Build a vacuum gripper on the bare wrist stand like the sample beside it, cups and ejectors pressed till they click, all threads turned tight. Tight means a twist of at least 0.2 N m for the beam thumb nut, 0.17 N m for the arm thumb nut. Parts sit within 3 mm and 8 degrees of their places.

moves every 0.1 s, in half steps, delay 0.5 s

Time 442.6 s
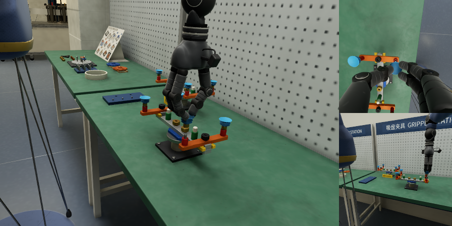C522 R515559405500600500414500449011t500484677i515518678m485518678e471452310

R499514501
R499510501
R496504501
R496502501
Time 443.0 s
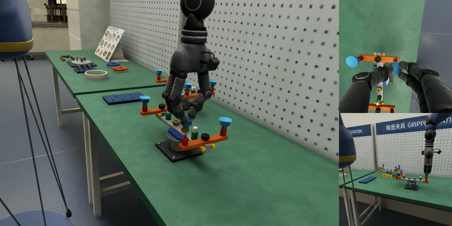C522 R514562405501600501414501449011t500484677i515518678m485518678e470453309

hold
hold
hold
R496500501
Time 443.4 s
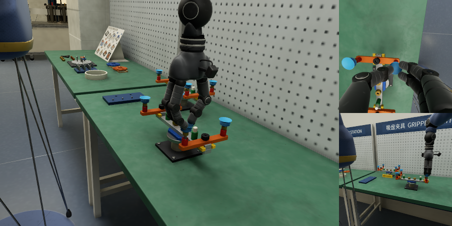C522 R514566405502600501414502449011t500484677i515518678m485518678e471454309

R497504500
R497508500
R497510503
R496514501
R496518498
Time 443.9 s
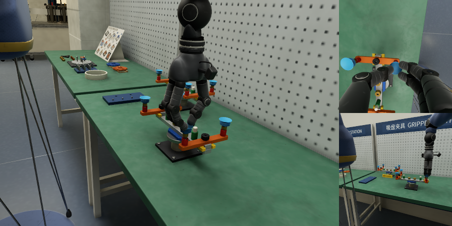C522 R514567404502600501414502449011t500484677i515518678m485518678e471454309

R496520498
R496524498
hold
R496522498
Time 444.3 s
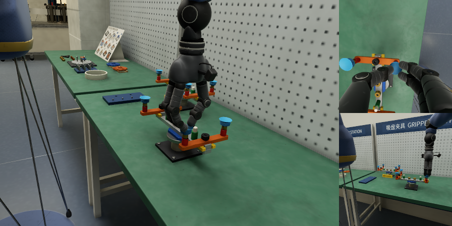C522 R514568405502600501414502449011t500484677i515517678m485518678e471454309

R496516498
R496508498
R496502498
R494498500
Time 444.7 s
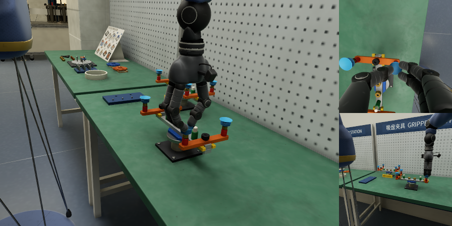C522 R514568405503600501414503449011t500484676i515518677m485518677e471454309

R494498500
hold
hold
R494494500t500506498i500496499m500496499
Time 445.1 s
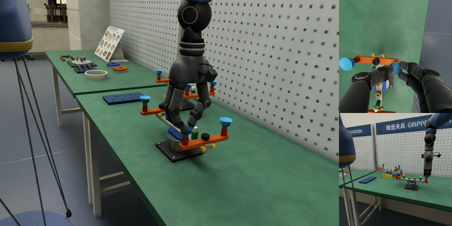C522 R515568405502600501414502449011t500484676i515518678m485518678e471454309

R494490500t500505498i500497499m500497499
R497488500t500505498i500498499m500498499
R497486500t500504498i500499499
R496486501m500499499
hold
R499496501
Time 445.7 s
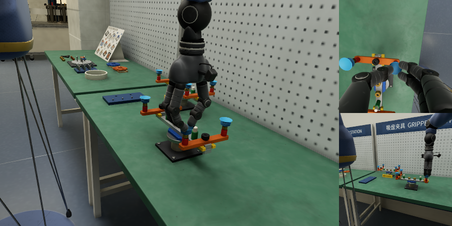C522 R514568405502600501414502449011t500483677i515517678m485517678e471454309

Rt500498501i500499501m500499501
Rt500499501i500501501m500501501
Ri500501500
Rt500497501i500499500m500499500
